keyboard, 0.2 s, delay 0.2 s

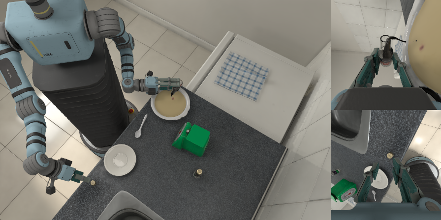R -339 1000 147, 38 92 -7, -88 38 29, 36. L 57 990 588, 100 4 3, -4 99 -10, 32. Camera 1106, 1 91 42, 100 -1 0

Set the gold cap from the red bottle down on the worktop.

L> r1 i1 x32
